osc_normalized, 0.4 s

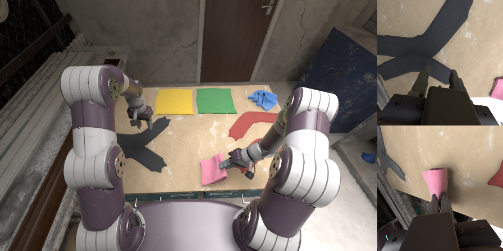R 332 -161 883, -1 64 -76, 0 -77 -64, 9. L 498 211 980, 1 0 -100, -17 -99 0, 46. Base. Head 0 52. Camera 18 -1 1598, 62 0 -79, 0 -100 0

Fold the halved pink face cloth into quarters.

[-0.001, -0.020, -0.031, 0.000, 0.000, 0.000, 0.89, 0.000, 0.000, 0.000, 0.000, 0.000, 0.000, 0.02, 0.000, 0.000, 0.000, 0.000, 0.000]
